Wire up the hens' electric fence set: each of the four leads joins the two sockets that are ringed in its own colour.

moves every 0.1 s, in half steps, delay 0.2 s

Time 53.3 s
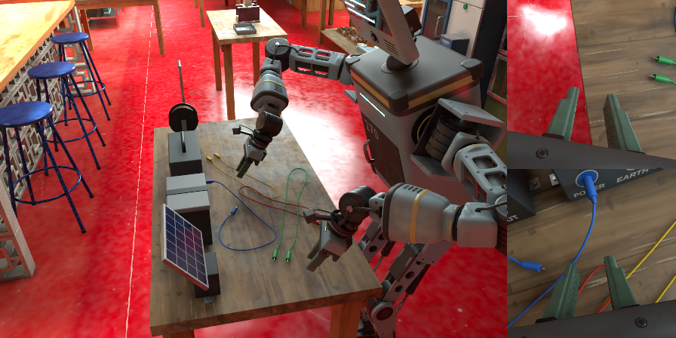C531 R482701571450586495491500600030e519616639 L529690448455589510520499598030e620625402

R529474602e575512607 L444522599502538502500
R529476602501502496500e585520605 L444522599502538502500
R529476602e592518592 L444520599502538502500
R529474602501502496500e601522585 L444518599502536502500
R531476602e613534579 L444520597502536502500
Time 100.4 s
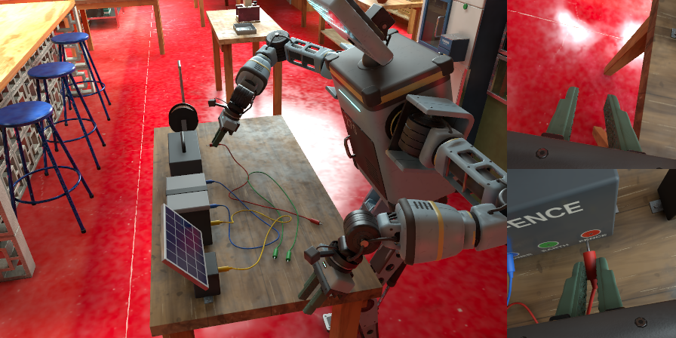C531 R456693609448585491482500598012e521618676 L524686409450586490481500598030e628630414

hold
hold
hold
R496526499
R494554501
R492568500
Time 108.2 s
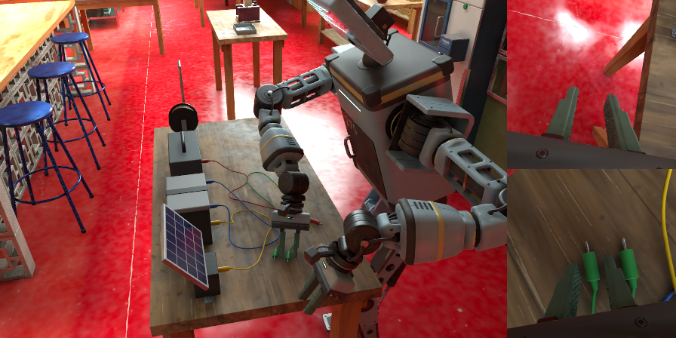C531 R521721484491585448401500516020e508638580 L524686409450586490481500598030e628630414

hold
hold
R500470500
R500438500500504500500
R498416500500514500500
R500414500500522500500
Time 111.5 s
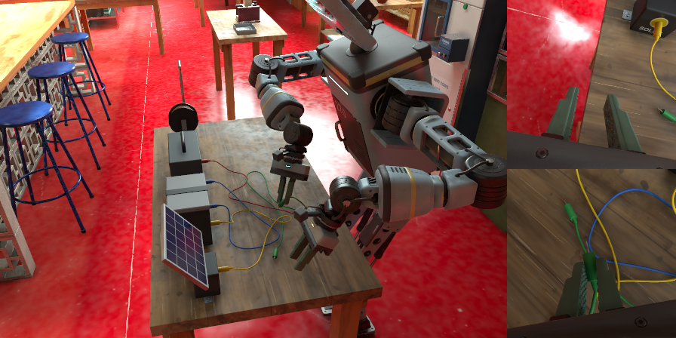C531 R518697519477585453410500545013e505623613 L521686443449586490481500598030e625631449

B496460500
B496461500
B496461500
B495461501
B495461500
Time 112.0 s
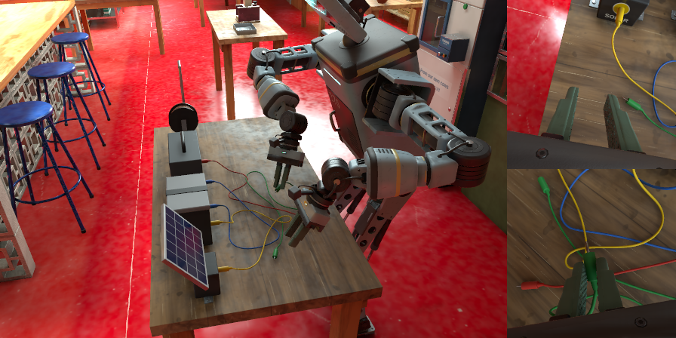C531 R516696540477585453410500544013e503623634 L519685464450586490481500598030e623631470

B496461500
B496462500
B496463501
B496464501
B497466500
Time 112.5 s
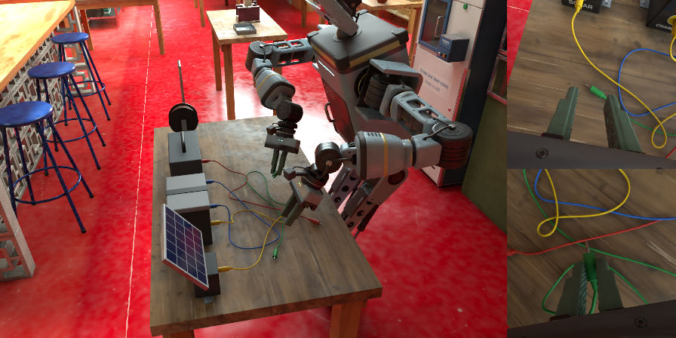C531 R514696561477585453410500544013e501623655 L517685485450586490480500598030e621631491

B497467500
B497469500
B497471500
B497474500
B497476500
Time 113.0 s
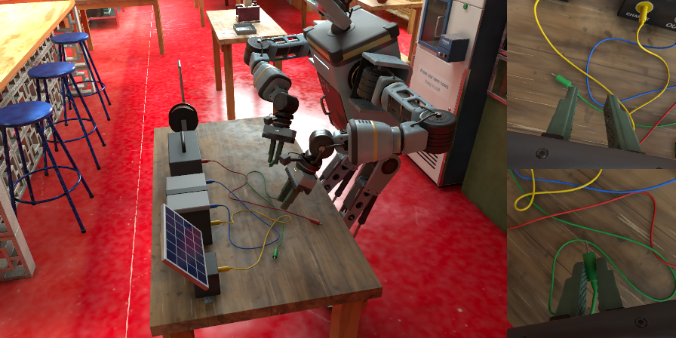C531 R512697579477585453410500544013e499623674 L516686503450586490480500598030e620631510

B497479500
B498481501
B498484501
B499487500
B499489500
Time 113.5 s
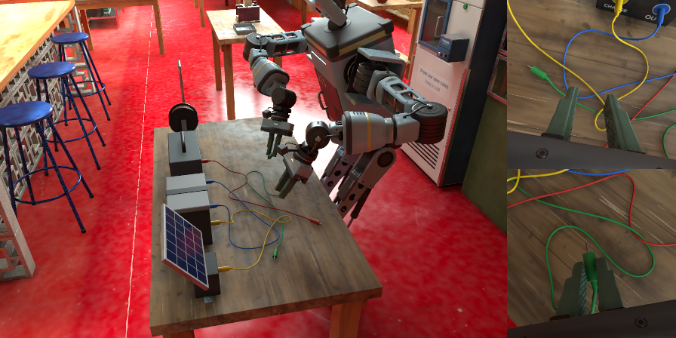C531 R511696592477585453410500544013e498623686 L515685516450586490480500598030e619631522

B499492500
B499495500
hold
hold
hold
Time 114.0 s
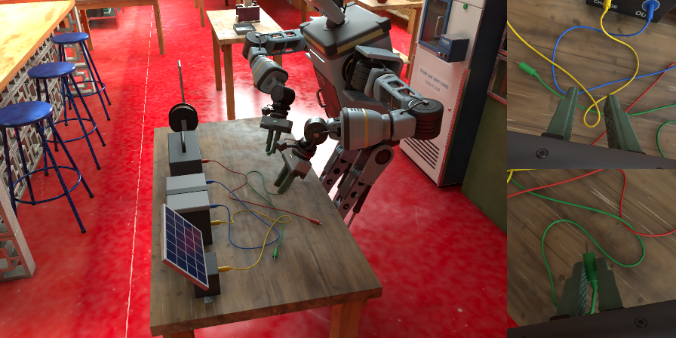C531 R511696597477585453410500544013e498623691 L514685521450586489480500598030e618631528

hold
hold
R480498529500508500500
R460498557500514500500
R443498578500520500500
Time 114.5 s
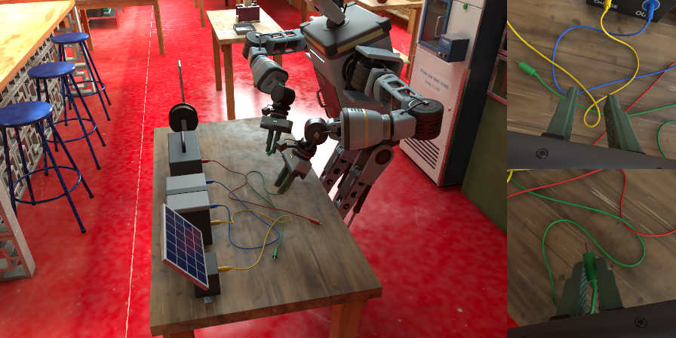C531 R511697597477585453410500544013e498623691 L515686521450586490480500598030e618631528

R437498587500522500500
R434498591500524500500
R434498591500524500500
R435496589500524500500
R434496591500524500500
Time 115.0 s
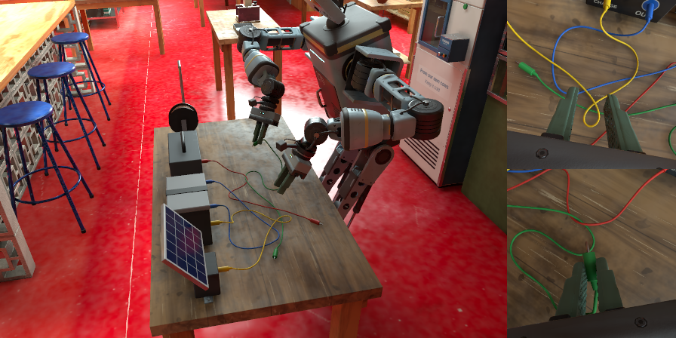C531 R496696617469585457420500559013e490620709 L515686521450586490480500598030e618631528

R434498591502524500500
R434498591500524500500
R435496589500524500500e502488578
R434498591500524500500e506488573
R434496591500524500500
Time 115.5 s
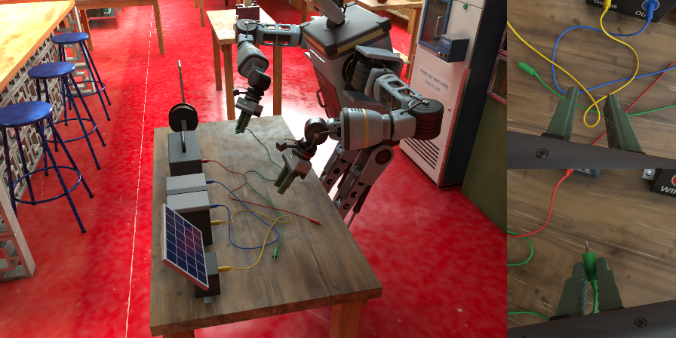C531 R478695642460585465435500576013e488618732 L515686521450586490480500598030e618631528

R436500591500524500500
R435494589500524500500
R435496589502524500500
R434496591502524500500
R434498591500524500500e520496553
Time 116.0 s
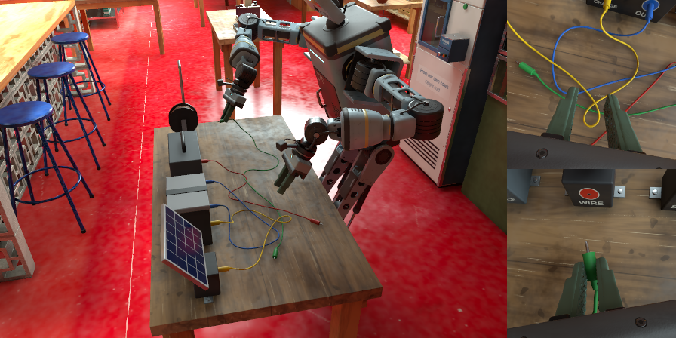C531 R460694666453585475453501589013e490617752 L515686521450586490480500598030e618631528

R437498589500524500500e519496547
R440498584500522500500e517496538
R451500568500518500500e512502529
R464496548500514502500
R480498527500508500500
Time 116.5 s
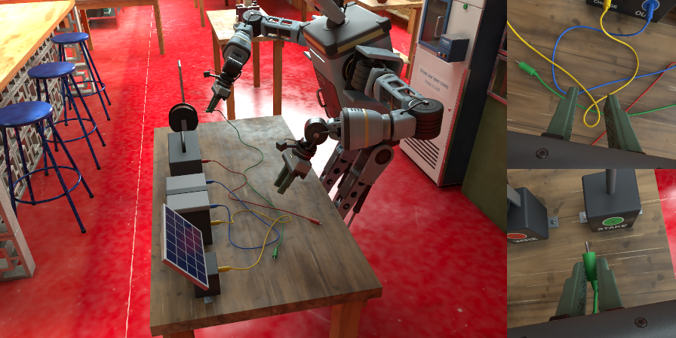C531 R443694691449585486474500597013e495616766 L515686521450586490480500598030e618631528

hold
hold
hold
hold
R498526498
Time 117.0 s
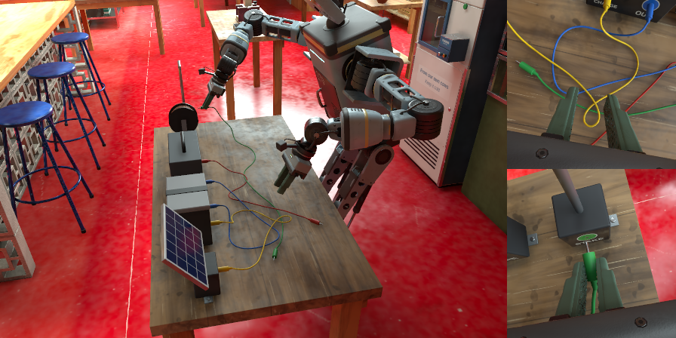C531 R438693698448585489481500598013e497617769 L515686521450586490480500598030e618631528

R497554495
R495568495
R493564494
R487552495
R478534496
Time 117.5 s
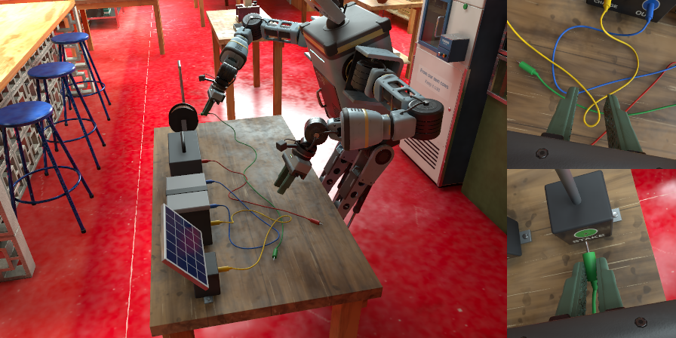C531 R437703697448585489480500598013e495622766 L515686521450586490480500598030e618631528

R479516494
R482506496
R484500497
R484500497
R478498496
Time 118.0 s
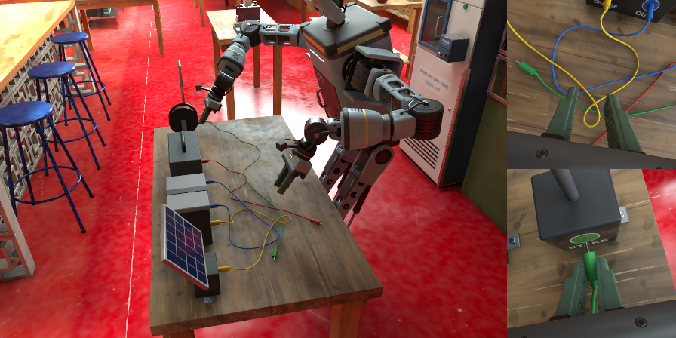C531 R432711695448585489480500598013e493627762 L514686521450586490480500598030e618631528

R472498496500500502500
R466498495499498504500
R462498494499498506500e495498485
R466498495
hold
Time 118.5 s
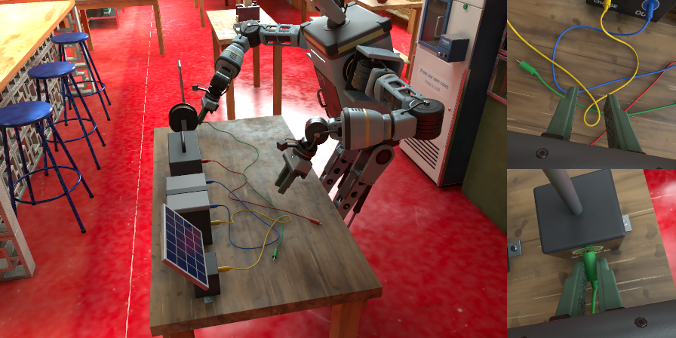C531 R429711695449585489479500598013e492627759 L515685521449586490480500598030e618631528

hold
R482498498499500506500
R494500501499502504500
R500500502500502502500
R502500500
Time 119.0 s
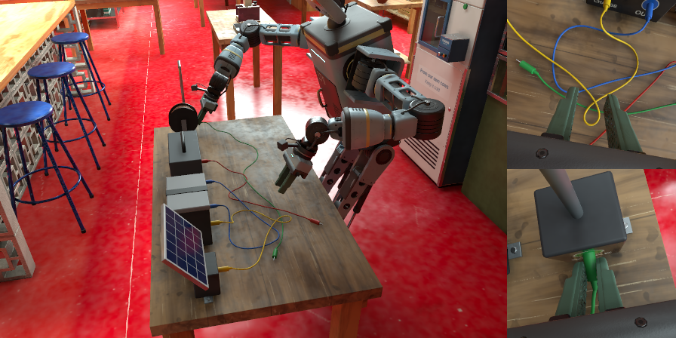C531 R429711694449586489479500598013e492627759 L515685521449586490480500598030e618631528

R502500500
hold
hold
R504500501500500500517
hold
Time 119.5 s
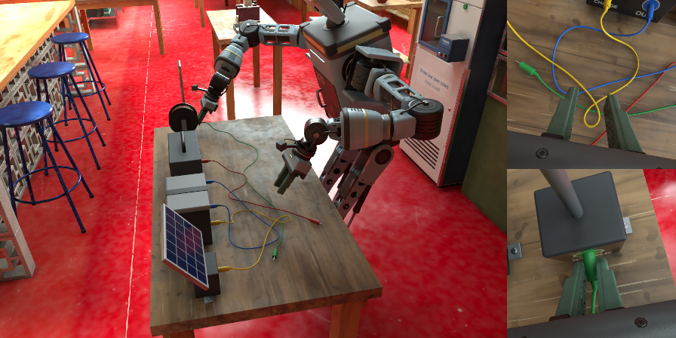C531 R429711694449585489480500598013e492627759 L514686521450586490480500598030e618631528

hold
R500498502
R507486504 L504504501500490500500
R525460507 L512512502500470500500
R545440517500502498500 L524520505500452500500
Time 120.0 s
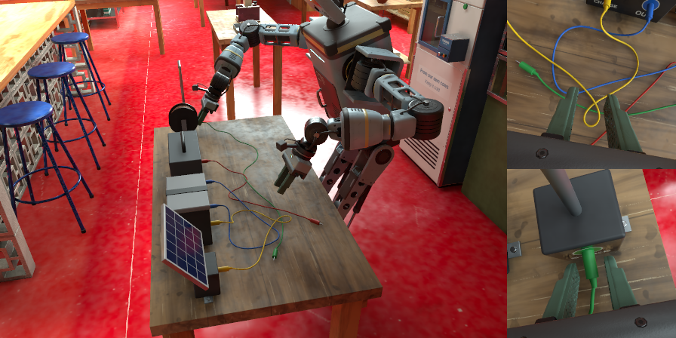C531 R429711695449585489480500598030e492627760 L515686521450586489479500598030e618631528

R558434536 L529524506500440500500
R562442556500502498500 L531526506500434502500
R558456573501504496500e549470578 L529526508498432502500
R556472585501506496500 L529526508498432500500
R553480590501506496500 L529524506500432500500
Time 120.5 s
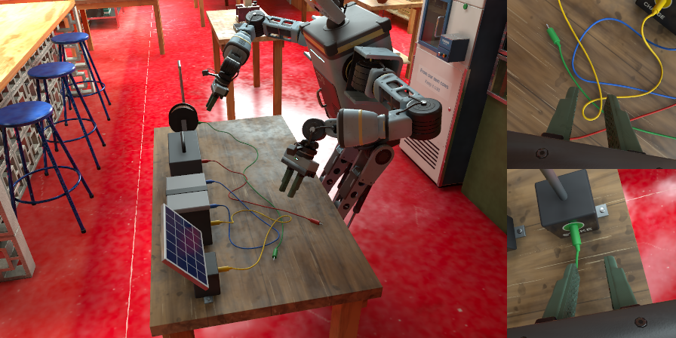C531 R443696704449586490482500598030e499618773 L521692523461585466435500576030e618630527

R553486592501504496500 L533526509500432502500
R553484592501504496500e583522582 L533526509500432502500
R551484592501506496500e590530578 L533528509500434500500
R550484594501506494500e598528571 L531526508500432500500
R551484592501506494500 L531526510500432500500
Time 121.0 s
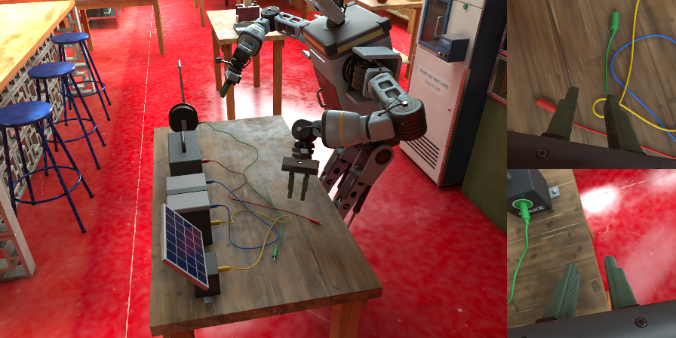C531 R457690729452587493487500599030e518618795 L530699525488585449403500523030e606630525

R551484590501506496500 L531528510500434500500
R551486590501506496500 L531526510498434500500e453498501
R549484590501504496500 L531524510498436500500
R543486578501504496500 L527520510500444500500
R535490560500504498500 L521518508500456500500
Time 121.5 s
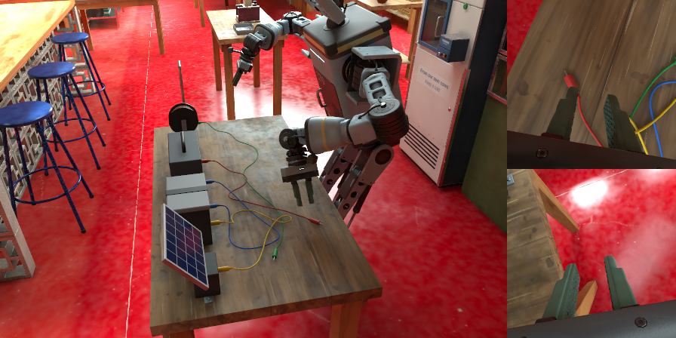C531 R471686754455589497492500600030e546628811 L538706528520585451407500462030e592630525

R521494537e544524503 L511512504500472500500
R507498516500502498500 L506506501500488500500
hold
L498498500
R500500500
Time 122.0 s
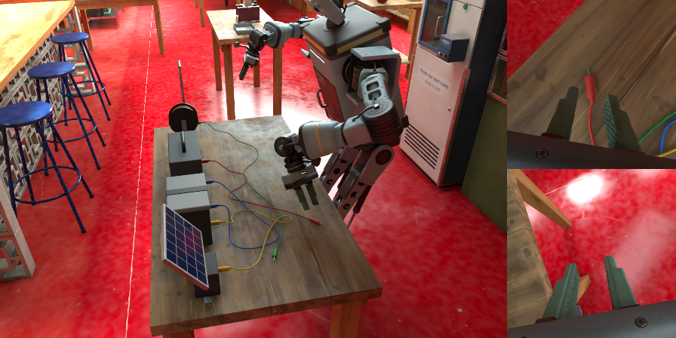C531 R477683766457590498495500600030e563635814 L542709529534585459422500437030e588631525

hold
L500504498
L508518489
L516534483500502500500
L516540481
L511540484500502500500
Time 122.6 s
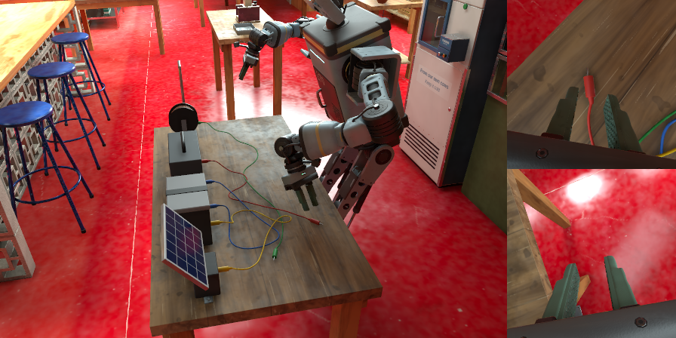C531 R477683766457590498495500600030e563635814 L543711528533585458422500438030e588631525

L506536491e494502501
L503530496e487500502
L500516498
hold
L500500500
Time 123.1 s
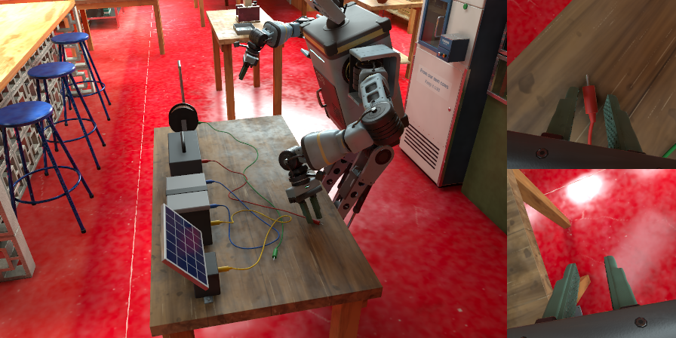C531 R477683766457590498495500600030e563635814 L546721525533585458421500439030e588632525

L500500500500500502470
hold
L500502500
hold
hold
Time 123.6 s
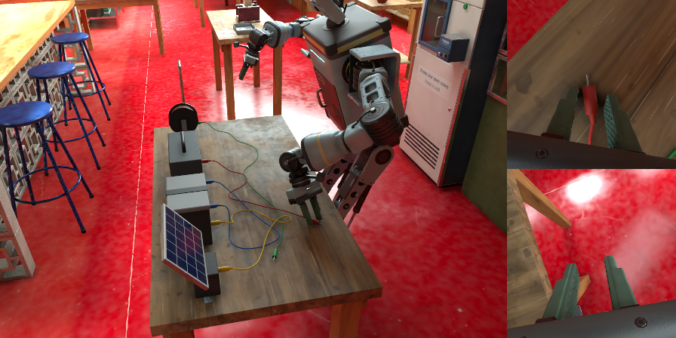C531 R477683766457590498495500600030e562635814 L546721525532585458421499439030e588633525

hold
hold
hold
hold
hold
L498466502502502500500
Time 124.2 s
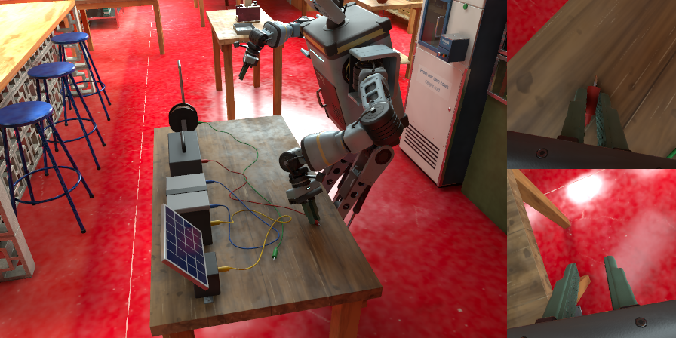C531 R477683766457590498495500600030e562635814 L546721525532585458421500439013e588633525

L494430507502504500500
L480416529500512500500
L463426552498522498500
L444450572498532498500
L434474584500538498500e420490510
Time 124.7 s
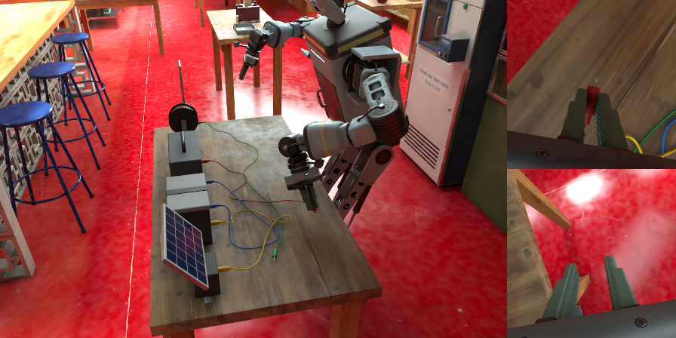C531 R477683766457590498495500600030e562635814 L543708529529585456417499444013e591630525

L431488590500540500500e407488518
L433492590500540500500
L432492592500542500500
L432494592500542500500
L430492592502540500500e409494545
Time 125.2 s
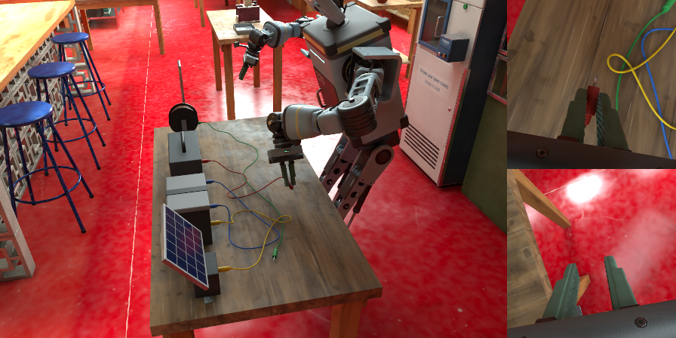C531 R477683766457590498495500600030e562635814 L525702552512585448403500477013e571628528

L431492590502540500500e415492548
L431492590500540500500e420494553
L432494592500540500500e423496558
L430492592500540500500e428494561
L432494592500542500500e437496559
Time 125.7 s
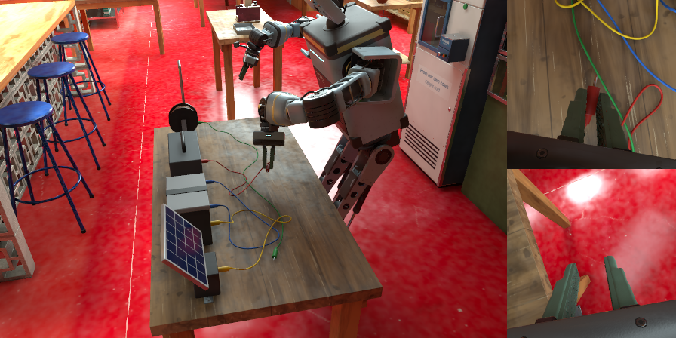C531 R477683766457590498495500600030e562635814 L506699577492585447401500515013e547627541

L430490592502542502500e442494562
L432492592502542500500e448494563
L432492592500540500500e452494564
L430490592500540500500e458494565
L432494594502542500500e462496564
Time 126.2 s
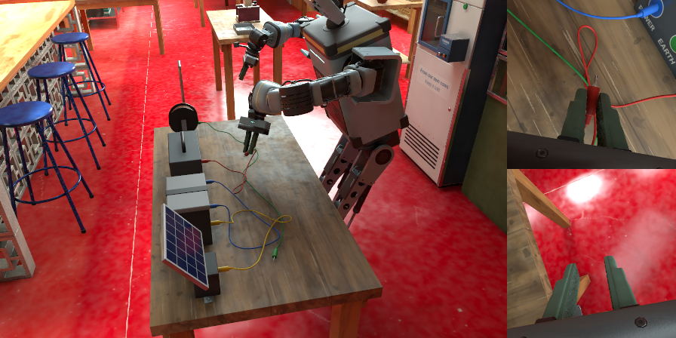C531 R477683766457590498495500600030e562635814 L487698602473585454414500552013e529626558

L432492592502542500500e467496561
L432492592500540500500e471498561
L432490592500540502500e475498562
L434492593502540502500e477498561
L434494593502540500500e479504561
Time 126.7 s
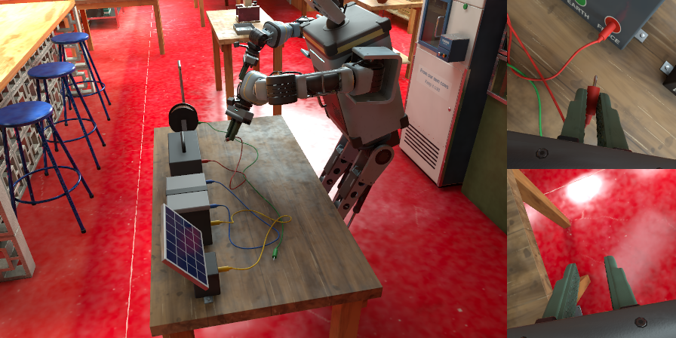C531 R477683766457590498495500600030e562635814 L468695627458585468440501580013e519624576

L432492592500542500500e483506562
L435492587500540500500e488504561
L449496571502532500500
L463496552502522500500
L480498527500512500500
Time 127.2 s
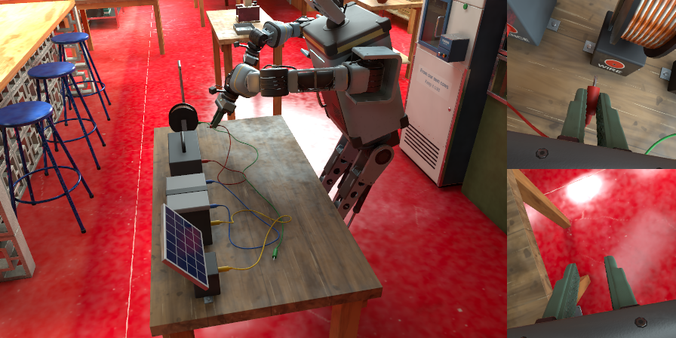C531 R477683766457590498495500600030e562635814 L450693651449585485473500596013e514625593

hold
hold
hold
L496526497
L493554494
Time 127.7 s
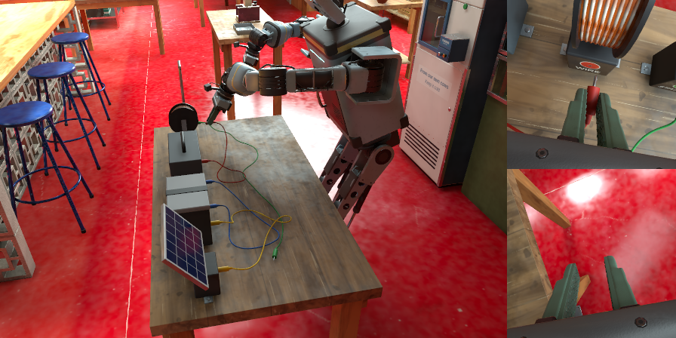C531 R477683766457590498495500600030e562635814 L447693656448585489481500598013e513626599

L491568494502500502500e501536506
L489564492
L483550492
L479536494
L478516496
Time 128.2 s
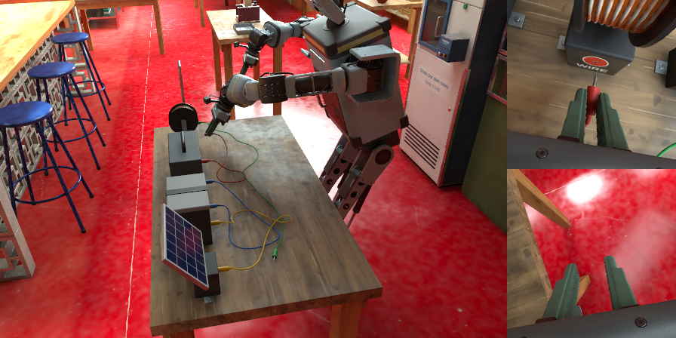C531 R477683766457590498495500600030e563635814 L445707655447584490480500598013e513634600

L482506496
L482498496
L484500497
L484500497500500502500
L480498496499502504500
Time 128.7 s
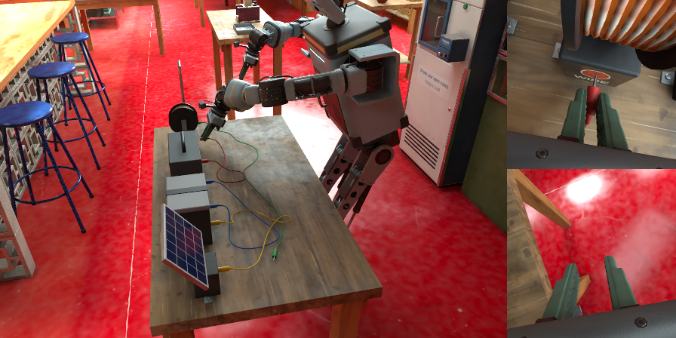C531 R477683766457590498495500600030e562635814 L439711654447584490480500598013e513638603

L476496495
L475496495499500504500
L469496494499500506500
L465494493500502508500
L469494494500502508500
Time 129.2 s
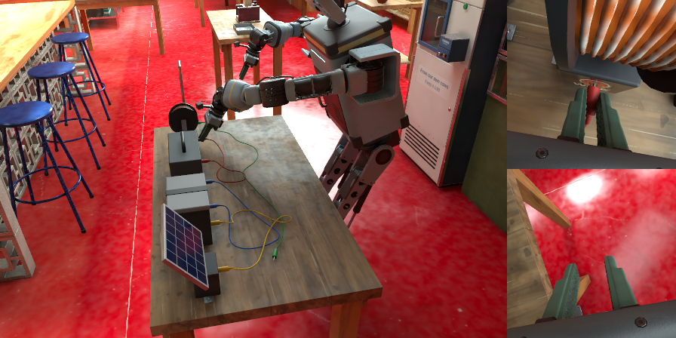C531 R477683766456590498495500600030e563635814 L437711653448585489480500598013e513639605

hold
hold
hold
L484496497501500506500
L496496501501500504500e496490497
L502498502500500502500
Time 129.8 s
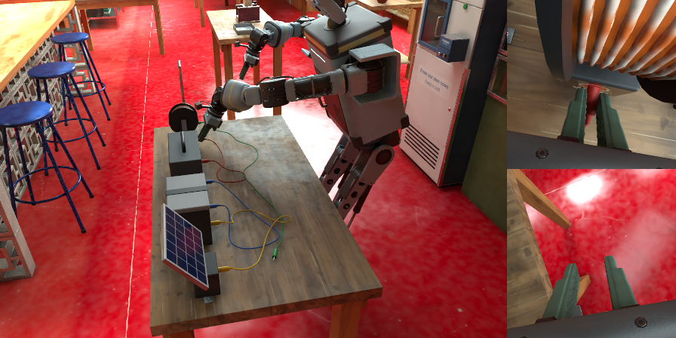C531 R477683766456590498495500600030e563635814 L436711653448585490481500598013e514640605

L503498505500500500500
L503498505
hold
hold
L505498505500500500517
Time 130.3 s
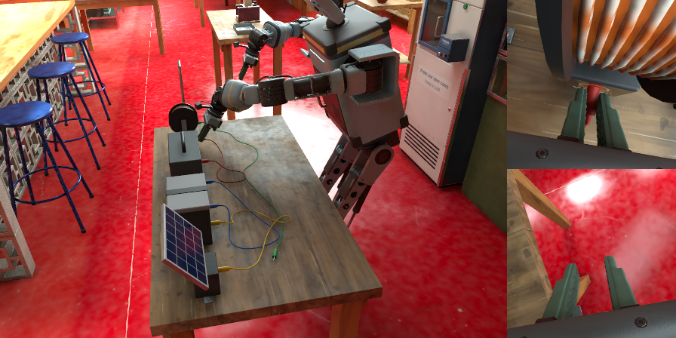C531 R477683766457590498495500600030e562635814 L436711653447584490481500598013e513638605

hold
hold
hold
L510484500
L528458504
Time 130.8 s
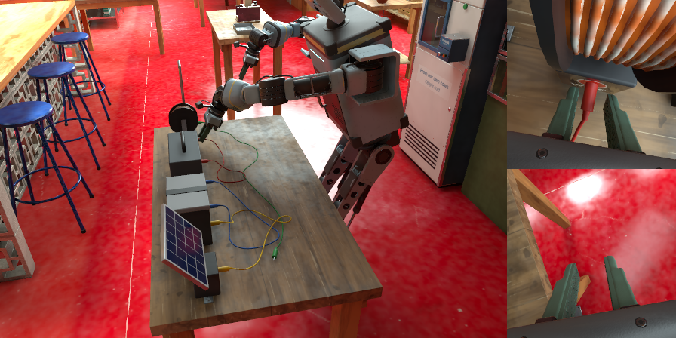C531 R477683766457590498495500600030e563635814 L437711653447584490481500598030e513638605

L547438501500492500500
L564436495500480500500e500450469
L566454487500472500500e500460478
L557480479500466500500e500480488
L548500473500462498500
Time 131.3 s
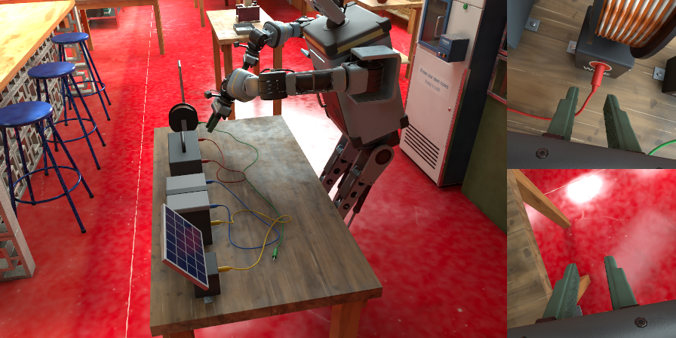C531 R477683766457590498495500600030e563635814 L448698653448584485472500596030e513630599

L543504468500460498500
L546506456500460500500
L551508439500460500500
L551510421500464500500e511498447
L548512404500470500500e518494432
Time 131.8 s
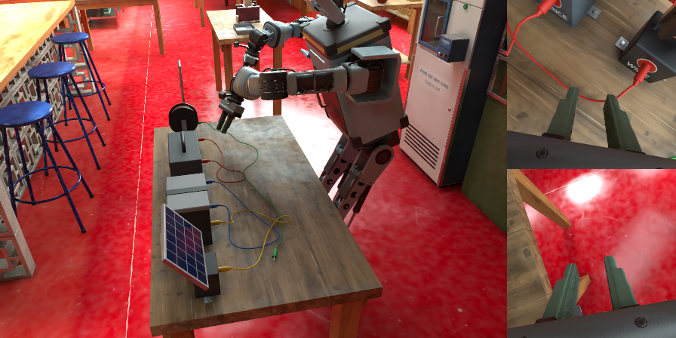C531 R477683766457590498495500600030e563635814 L461698644457585469440499580030e513628595

L544510397498474498500e524496421
L540510394498480498500e529498418
L536510393500484500500e536498413
L533506390500486500500e544494415
L532508392500486500500e547494420
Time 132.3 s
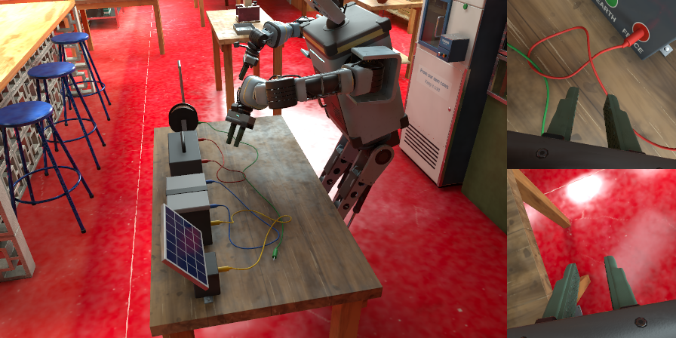C531 R477684766457590498495500600030e562635814 L474701617466585459422500563030e519628576

L530508394500488500500e553496423
L532510392498488498500e559498422
L532506392500488500500e561496431
L533510390500488500500e567498432
L533506390500488500500e570498439
